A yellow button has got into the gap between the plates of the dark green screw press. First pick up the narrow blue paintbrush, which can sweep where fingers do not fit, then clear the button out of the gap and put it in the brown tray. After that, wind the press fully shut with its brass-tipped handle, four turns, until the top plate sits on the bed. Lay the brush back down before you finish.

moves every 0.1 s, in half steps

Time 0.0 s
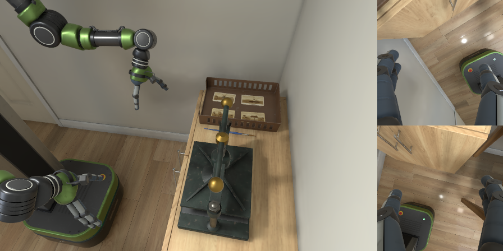C550 R420680327545589505514499401126t500425646i512574647m488574647e321620347 L450680439516599495427509432126t500575645i512426647m488426647e368612460

R498498501 L498498501
Rt500498499i500503499m500503499
Rt500490495i500510495m500510495
Rt500480488i500520488m500520488
Rt500476483i500524484m500524484
Rt500481486i500520486m500520486
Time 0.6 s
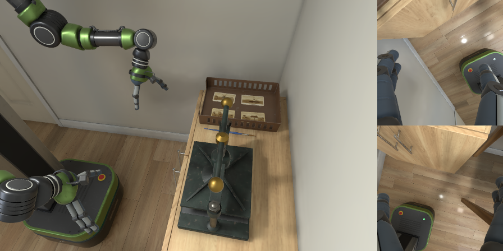C550 R420680327545589505514499401126t500404633i512594635m488594635e321620347 L451680439516599495427509432126t500575645i512426647m488426647e368612460

Rt500489491
hold
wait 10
R500498500499500498500 L500500500499500498500t500499500i500501500m500501500
R515494495501502491500 L508502497496496495500t500491500i500509500m500509500
R533488490503502484500 L519504493491490488500t500488500i500512500m500512500
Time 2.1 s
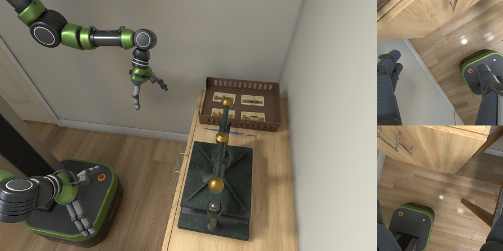C550 R421680327546589505513499401126t500397627i512602629m488602629e321620347 L451681439517598495428509432126t500573646i512429647m488429647e368612460

R555480482503504473500 L532508488487484481500t500489500i500511500m500511500
R573474478504504464500 L543510484483478476500t500489500i500511500m500511500
R584470474505506460500 L551512481480476473500t500489500i500511500m500511500
R588470472506506457500 L553514481477474472500t500489500i500511500m500511500
R592468471505506456500 L554514480476474470500t500489500i500511500m500511500
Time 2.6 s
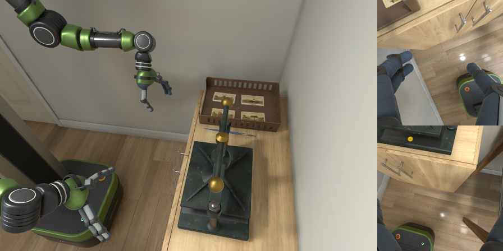C550 R436675323566575506510500401126t500397627i512602629m488602629e326618343 L460683435533593487440510421087t500553646i512449647m488449647e367612461

R588470474503506456500 L554514480476474470500t500489498i500511497m500511497
R581472477503506461500 L555514482476472470500t500489494i500511493m500511493
R565476480503504467500 L555514482478472470500t500488488i500512487m500512487
R542484487 L553514483478472470500t500488486i500512487m500512487
R523490492 L553514481478474470500t500489489i500511490m500511490
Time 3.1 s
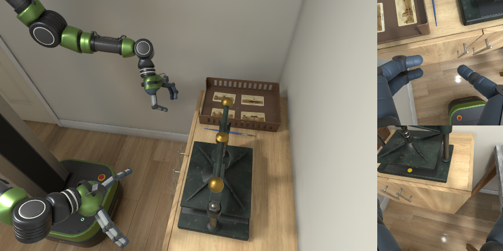C550 R451670318581559506507500400126t500397627i512602629m488602629e333616339 L472686431554582481457507410049t500534633i512468633m488468633e367613461

L553514481476474470500t500490494i500510495m500510495
L553514481476474470500t500490498i500509499m500509499
L547512483480476473500t500487500i500512500m500512500
L539510486483480476500t500495500i500502500m500502500
L524506491490486484500t500494497i500505498m500505498
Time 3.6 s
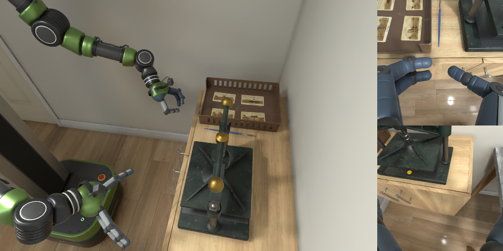C550 R451670318581558506507500400126t500397627i512602629m488602629e334616339 L482688428570569481473501404024t500520630i512480631m488480631e370611460

Lt500496500i500504500m500504500
Lt500494497i500505498m500505498
Lt500488493i500509496m500509496
L498498501t500499500i500501500m500501500
Lt500495498i500505499m500505499
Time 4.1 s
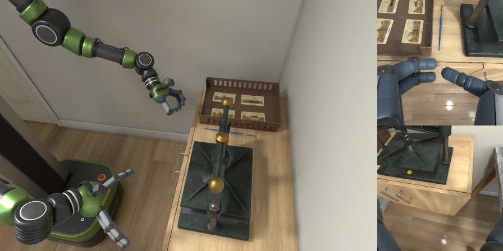C550 R451670318581558506507500400126t500397627i512602629m488602629e334616339 L483689427572567481475500403008t500512626i512486628m488486628e371611460

Lt500505505i500499503m500499503
Lt500499500i500502500m500502500
Lt500504503i500498502m500498502
R496496501 L496496501
hold
R497496503
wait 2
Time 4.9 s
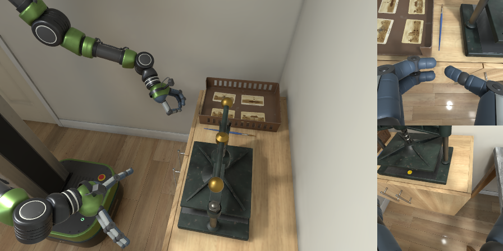C550 R451670318581558506507500400126t500397627i512602629m488602629e334616339 L483688427572567481475500403012t500515629i512486631m488486631e371611460

R498498501
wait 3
L496496501
Le500506500
hold
Re498514501 Le496516499
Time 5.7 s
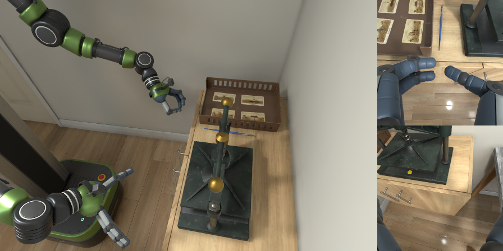C550 R451670318581558506507500400126t500397627i512602629m488602629e334616339 L483688427572567481475500403012t500515629i512486631m488486631e370612460

R498496501e498518501 Le494522500
Re496524501 Le492528501
Re496526501 Le489530500
Re496528501 Le489532500
Re496532501 Le489536500
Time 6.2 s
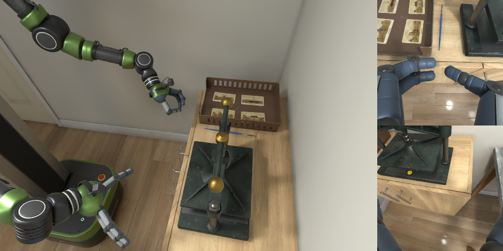C550 R451669318581558506507500400126t500397627i512602629m488602629e333621339 L483688427572567481475500403012t500515629i512486631m488486631e368617460

Re496536501 Le489540500
Re496540501 Le487544500
Re496542501 Le487546500
Re498544501 Le487548500
Re498546501 L500496500e489550500
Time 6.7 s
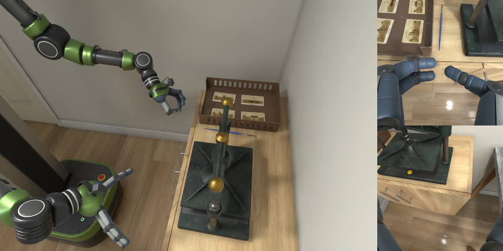C550 R451669318581558506507500400126t500397627i512602629m488602629e332628340 L483688427572567481475500403012t500515629i512486631m488486631e364625460

Re498550501 Le489554500
Re500552500 Le490556502
Re500554500 Le490558502
Re502556499 Le492560501
Re504556499 L498496501e494560500
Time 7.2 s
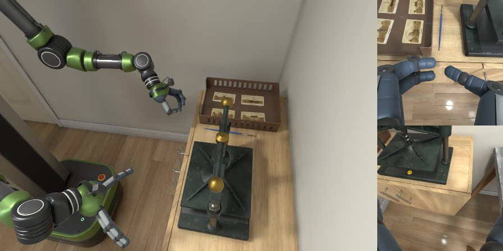C550 R451669318581558506507500400126t500397627i512602629m488602629e331638340 L483688427572567481475500403012t500515629i512486631m488486631e362636460

Re506556498 Le496560499
Re506556498 Le498560501
Re507556495 Le500560500
Re507556495 Le500560500
Re509556495 Le502558499
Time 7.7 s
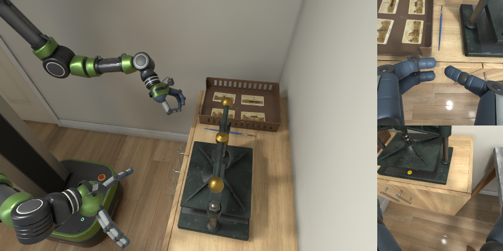C550 R451669318581558506507500400126t500397627i512602629m488602629e332649340 L483688427572567481475500403012t500515629i512486631m488486631e361648460

Re511556494 Le504558501
Re511556494 Le504558501
Re512556493 Le506558500
Re514554493 Le508558499
Re514554493 Le510556498
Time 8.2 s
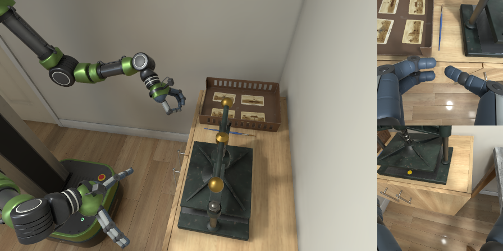C550 R451669318581558506507500400126t500397627i512602629m488602629e334660339 L483688427572567481475500403012t500515629i512486631m488486631e361659460

Re516552492 Le511556500
Re516552490 Le513554500
Re517552489 Le513554500
Re519550489 Le515554499
Re519550489 Le516552498
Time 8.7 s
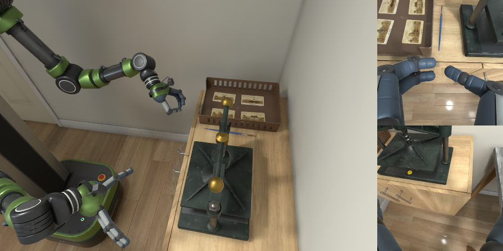C550 R451669318581558506507500400126t500397627i512602629m488602629e337670337 L483688427572567481475500403012t500515629i512486631m488486631e363670460

Re519548489 L498500501e516552498
Re521548488 Le517550500
Re523546487 Le519550499
Re523546487 Le521550499
Re523546487 Le521550499
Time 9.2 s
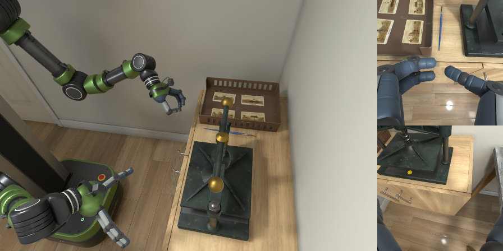C550 R451669318581558506507500400126t500397627i512602629m488602629e341679335 L483688427572567481475500403012t500515629i512486631m488486631e366680460

Re525546487 Le523548498
Re525544487 Le523548498
Re526542484 Le525546499
Re527542486 Le525546499
R498500501e523538487 Le523542498
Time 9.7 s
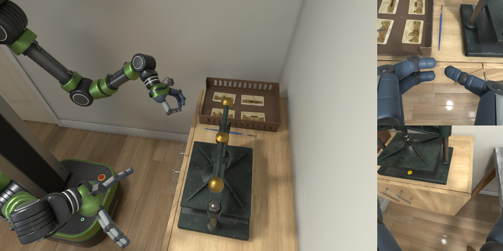C550 R451669318581558506507500400126t500397627i512602629m488602629e346688332 L483688427572567481475500403012t500515629i512486631m488486631e370689460

Re521534488 Le521536499
Re519528489 Le519530499
Re518526491 L498500501e517528500
Re516522492 Le516524498
R498500501e514520493 L498500501e515522499
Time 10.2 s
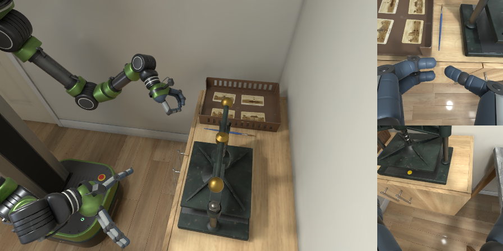C550 R451669318581558506507500400126t500397627i512602629m488602629e350693330 L483688427572567481475500403012t500515629i512486631m488486631e373695460

Re512518493 Le513518500
hold
Re509514495 Le509512501
hold
hold
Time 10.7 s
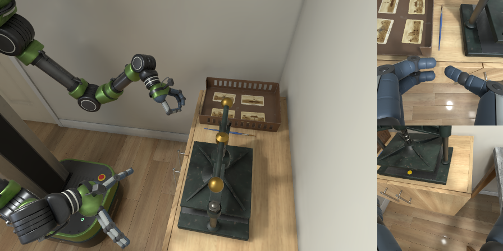C550 R451669318581558506507500400126t500397627i512602629m488602629e352696329 L483688427572567481475500403012t500515629i512486631m488486631e375698460

R498500501e504508499 Le506506500
hold
hold
hold
hold
L502504495501500508500
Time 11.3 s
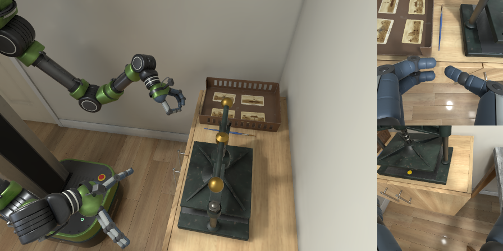C550 R451670318581558506507500400126t500397627i512602629m488602629e352697328 L483688427572567481475500403012t500515629i512486631m488486631e376699459

L506510487504498518500
L511516479507498530500
L515522471509496537500
L518524468509496543500
L517526466510496545500
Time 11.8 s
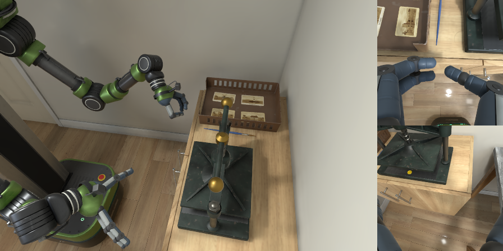C550 R451670318581558506507500400126t500397627i512602629m488602629e352697328 L485692423559579485476500403012t500515629i512486631m488486631e384694457

L517526466511496547500
L517526466511496547500
L519526465511496547500
L523526468510496545500
L525528470509496542500
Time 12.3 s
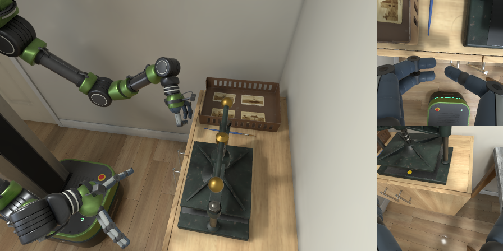C550 R451670318581558506507500400126t500397627i512602629m488602629e352697328 L489698417532595493479500402012t500515629i512486631m488486631e397681451

L531530474508498533500
L539534477506498521500
L548536480
L554538485
L555538488
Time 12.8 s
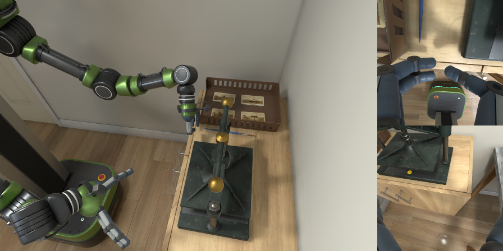C550 R451670318581558506507500400126t500397627i512602629m488602629e352697328 L495704413517598497480500402012t500515629i512486631m488486631e407667447

L553534493
L545530501
L529520511
L514510520
L503502531
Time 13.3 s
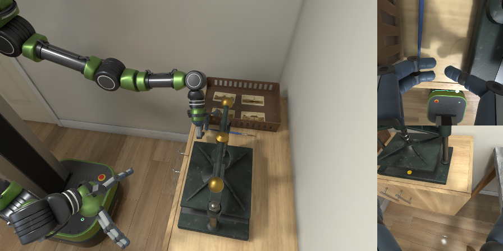C550 R451670318581558506507500400126t500397627i512602629m488602629e352697328 L505710412517599497480500402012t500515629i512486631m488486631e413655447

L497498539
L494498543
L492498543
L493500539
L495500532
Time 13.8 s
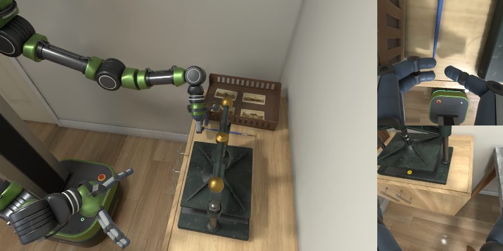C550 R451670318581558506507500400126t500397627i512602629m488602629e352697328 L504710420517598497481500402012t500515629i512486631m488486631e412659451

L506498517502502495500
L520496503504506488500
L531496493506508481500
L536494487507508478500
L538494486509508478500
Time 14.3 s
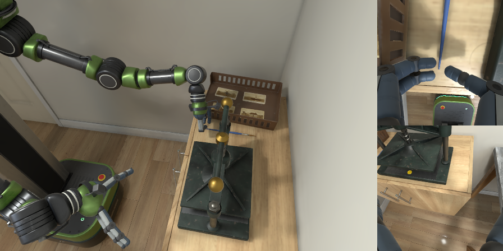C550 R451670318581558506507500400126t500397627i512602629m488602629e352697328 L509710421525597499478504403012t500515629i512486631m488486631e413657451

L536494487508508480500
L526494490505506485500
L513496495503504490500
L503498497
hold
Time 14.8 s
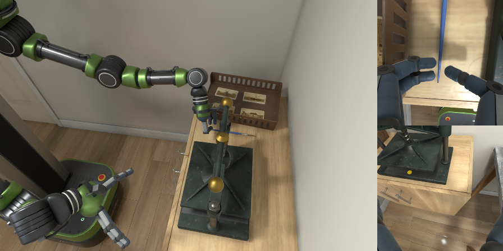C550 R451670318581558506507500400126t500397627i512602629m488602629e352697328 L514710419533594501475510404012t500515629i512486631m488486631e414654449

hold
L496498501
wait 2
L494498502
L494498502
hold
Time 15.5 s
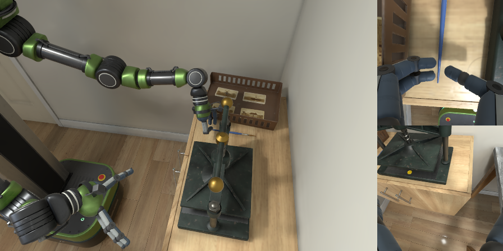C550 R451670318581558506507500400126t500397627i512602629m488602629e352697328 L514710419534594501475510404012t500515629i512486631m488486631e414654449

hold
hold
L493514505
L491530505
L495538504
L501534502
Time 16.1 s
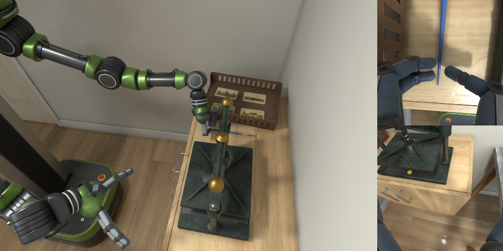C550 R451670318581558506507500400126t500397627i512602629m488602629e352697328 L514714419534594501474510404012t500515629i512486631m488486631e413656449

L502526499
L500520500
L496512501
L494512502t500501501
hold
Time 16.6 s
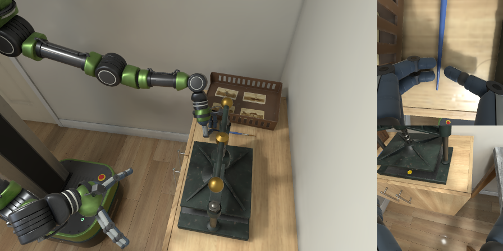C550 R451670318581558506507500400126t500397627i512602629m488602629e352697328 L514716419534594501475510404012t500514628i512486631m488486630e415652449

Lt500502502
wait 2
L494508502t500497502i500505500m500504501
L494504502t500497501
Lt500496501i500505500m500504501
Lt500496501i500505500m500504501
L494504502t500496501i500505500m500504501
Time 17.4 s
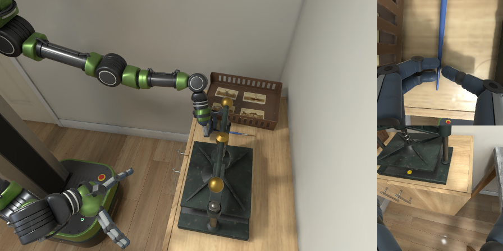C550 R451670318581558506507500400126t500397627i512602629m488602629e352697328 L515716419534594501474510404003t500510629i512491631m488490630e415652449

Lt500496501i500505500m500504501
Lt500496500m500504501
Lm500504501
L490500502t500496498i500503498m500502500
L482498502t500497497
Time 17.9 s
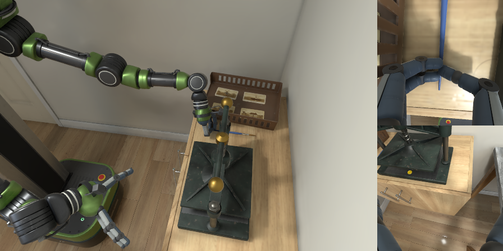C550 R451670318581558506507500400126t500397627i512602629m488602629e352697328 L514716419534594501475510404000t500506630i512496631m488493630e415652449

L468498505t500495497i500504498m500503499
L456496508i500504498m500503499
L451500512t500495497i500504498
L455502510i500504498m500504498
L467502508t500494496m500505497
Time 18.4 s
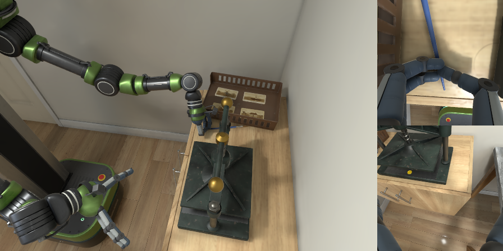C550 R451670318581558506507500400126t500397627i512602629m488602629e352697328 L508716420534594501475510404000t500505629i512497630m488493630e408667450

Li500505498
Li500505497m500506497
Lt500493495
hold
Lt500492495i500505497m500507497
